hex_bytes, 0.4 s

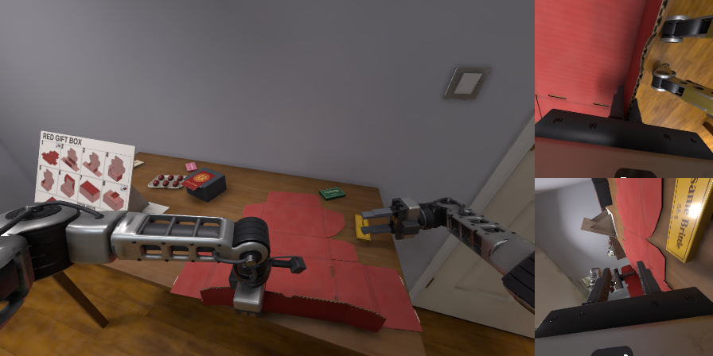R 277 406 408, -98 21 4, 21 98 -4, 45. L -26 472 225, 1 100 0, -15 0 -99, 3. Base. Head -2 32. Camera 494, 0 53 85, 100 0 0

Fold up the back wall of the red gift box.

8018078788008008009757C47FD7308049D1801FFF800800800800800
